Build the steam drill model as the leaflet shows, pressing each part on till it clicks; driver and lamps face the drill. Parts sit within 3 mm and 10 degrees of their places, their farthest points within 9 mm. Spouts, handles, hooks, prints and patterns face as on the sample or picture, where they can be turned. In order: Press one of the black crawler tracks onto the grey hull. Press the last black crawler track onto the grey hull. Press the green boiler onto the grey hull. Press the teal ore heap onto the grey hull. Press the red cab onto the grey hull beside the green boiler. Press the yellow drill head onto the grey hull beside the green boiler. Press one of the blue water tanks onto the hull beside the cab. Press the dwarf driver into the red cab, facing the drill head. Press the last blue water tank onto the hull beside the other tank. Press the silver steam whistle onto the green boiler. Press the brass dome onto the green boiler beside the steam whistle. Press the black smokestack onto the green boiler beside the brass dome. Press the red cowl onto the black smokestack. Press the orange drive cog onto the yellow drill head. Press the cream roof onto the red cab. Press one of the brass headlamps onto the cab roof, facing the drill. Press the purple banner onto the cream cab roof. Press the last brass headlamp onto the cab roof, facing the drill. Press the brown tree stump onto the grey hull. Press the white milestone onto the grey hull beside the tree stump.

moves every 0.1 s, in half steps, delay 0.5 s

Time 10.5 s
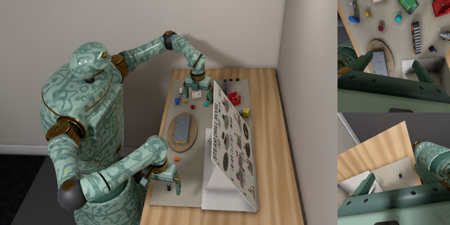C540 R469754448500600500404500529110e407703410 L511754575500600500590500456110e482707641

R502540527502492499460 L529544504500478497467
R499526511502496499489 L511530501500490497500
R498516504 L503516500
L500506500
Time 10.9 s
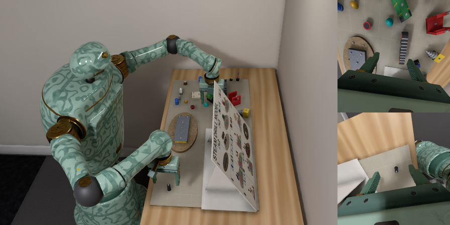C540 R472762462500600500402500520080e417707414 L527762577499600500599501483077e485710636

R499502498
hold
hold
R500498500
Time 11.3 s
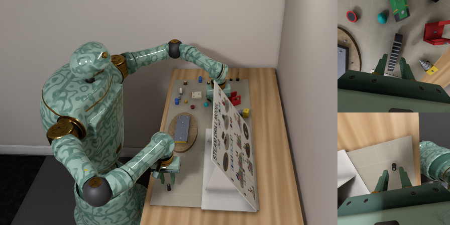C540 R472771470500600500401500513030e423711417 L535772578500600500600500502035e487715632

hold
hold
hold
hold
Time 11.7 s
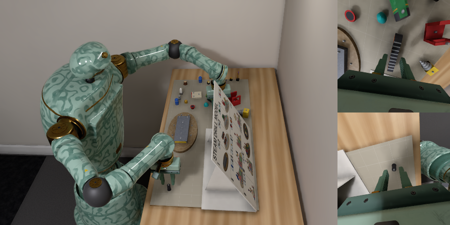C540 R472772470500600500401500513030e423712417 L535772578500600500600500501035e487715632

L500514500
L499526498
L499526498
L499516498
L498510501
L498508501
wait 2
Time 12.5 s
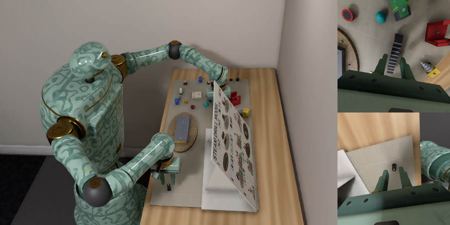C540 R472772470500600500401500513030e423712417 L535774578500600500600500502035e487717632

L499498498500498500465
hold
hold
hold
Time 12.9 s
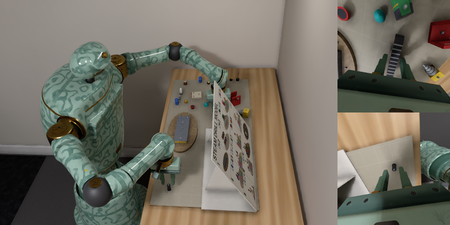C540 R472772470500600500401500513030e423712417 L535778578500600500600500501035e487718632

hold
hold
hold
hold
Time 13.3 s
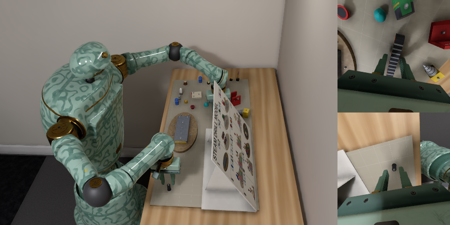C540 R472772470500600500401500513030e423712417 L535778578500600500600500502035e487718632

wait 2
L498496501
L496480498500502500500
L488460495
L462450483500504500500
L436452471500508500500
L418464459500510500500
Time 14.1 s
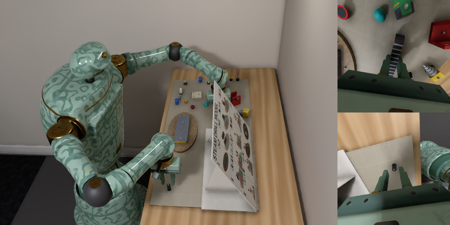C540 R472772470500600500401500513030e423712417 L535778578500600500600500502019e487718632

L410478453498510501500
L411484445500510503500
L417486437500508503500
L427492430500508500500
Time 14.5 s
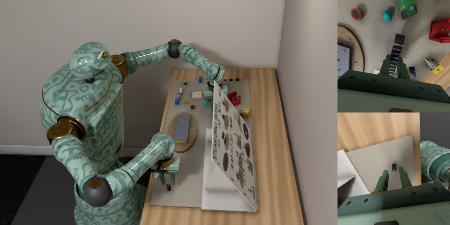C540 R473772470500600500401500513030e423712417 L529771576500600500600500500019e486715633

L440500433500508500500
L460510450498506501500
L478520471498504501500
L491520489
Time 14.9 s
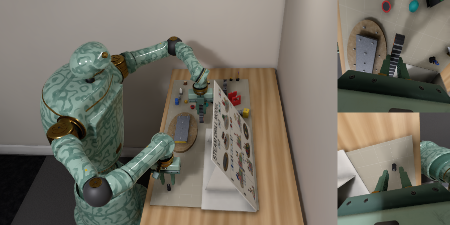C540 R472772470500600500401500513030e423712417 L511766565500600500600500492019e486712634

L497512497
L499504498
hold
L498498501
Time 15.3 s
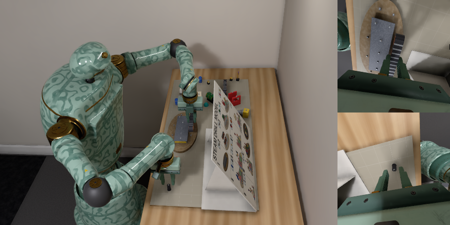C540 R472772470500600500401500513030e423712417 L500768553500600500599500488019e490710625

hold
hold
hold
hold
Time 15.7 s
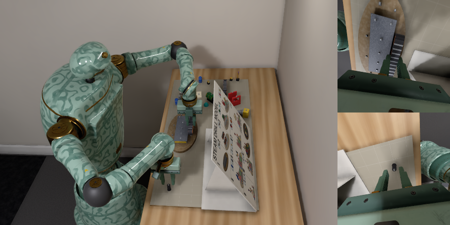C540 R472772470500600500401500513030e423712417 L500770552500600500599500487019e491712623

hold
L498496501
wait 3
L499506498
L499514498
L498516501501500502500
L498512501
L498510501
L498508501
L498508501
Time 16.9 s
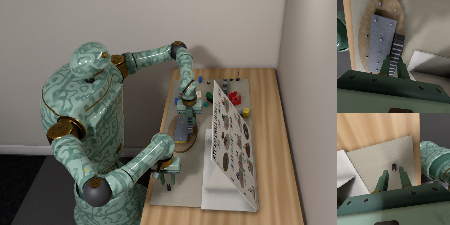C540 R472772470500600500401500513030e423712417 L500771552500600500599500487019e491713623

L499506498
L499508498
L498514501
L498518501
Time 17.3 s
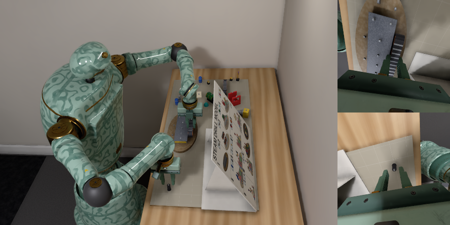C540 R473772470500600500401500513030e423712417 L500774552499600500599501487019e491715623

L498524501
hold
hold
L498512501
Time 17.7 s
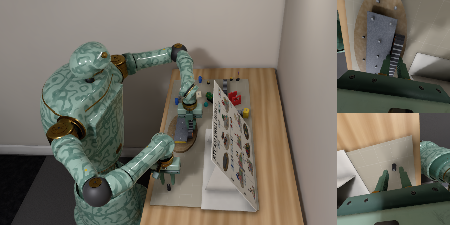C540 R472772470500600500401500513030e423712417 L500776552500600500599500487019e491716623

L498502501
L498500501
L498500501500500503510
hold
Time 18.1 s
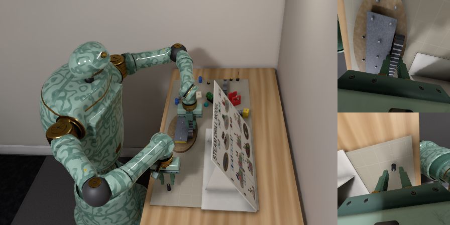C540 R472772470500600500401500513030e423712417 L500776552500600500599500487019e491716623

hold
hold
hold
hold
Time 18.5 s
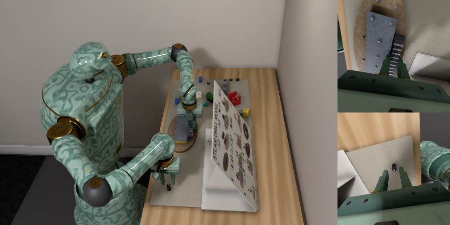C540 R472772470500600500401500513030e423712417 L500776552500600500599500487019e491716623

L500496500
L501476502
L506456510
L524458543
L546472576500500500506
L559484594
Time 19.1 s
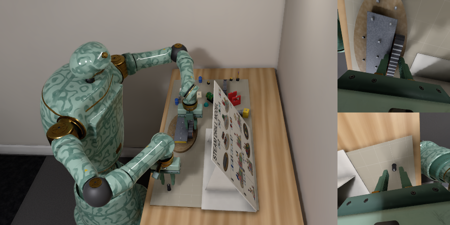C540 R472772470500600500401500513030e423712417 L500776552499600500599501487029e491716623

L563492599
L562496600502502499500
L562496600
L562498600
